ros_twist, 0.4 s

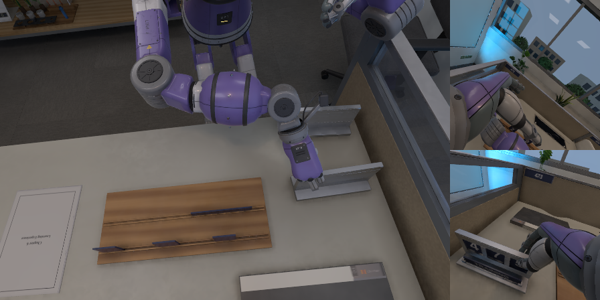R 621 110 109, 2 34 -94, 100 -9 -1, 10, tips 15 35 124, 24 60 125, 7 60 125, -10 42 56. L 473 45 505, 41 -85 -34, -89 -45 7, 96, tips 15 12 123, 21 -106 124, 4 -106 125, -13 -107 122. Base. Camera 831 -124 729, -47 4 -88, 20 98 -7

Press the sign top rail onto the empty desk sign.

right_twist: {linear: {x: -0.001, y: 0.001, z: 0.013}, angular: {x: 0.00, y: 0.00, z: 0.00}}
right_gripper: {position: 0.017}
right_thumb: {thumb_x: 0.000, thumb_y: -0.011, thumb_z: 0.001}
right_index: {index_x: 0.001, index_y: 0.012, index_z: 0.000}
right_middle: {middle_x: 0.000, middle_y: 0.011, middle_z: 0.001}
right_ring: {ring_x: 0.000, ring_y: 0.000, ring_z: 0.000}
left_twist: {linear: {x: 0.000, y: 0.000, z: 0.000}, angular: {x: 0.00, y: 0.00, z: 0.00}}
left_gripper: {position: 0.096}
left_thumb: {thumb_x: 0.000, thumb_y: 0.000, thumb_z: 0.000}
left_index: {index_x: 0.000, index_y: 0.000, index_z: 0.000}
left_middle: {middle_x: 0.000, middle_y: 0.000, middle_z: 0.000}
left_ring: {ring_x: 0.000, ring_y: 0.000, ring_z: 0.000}
cmd_vel: {linear: {x: 0.000, y: 0.000}, angular: {z: 0.000}}
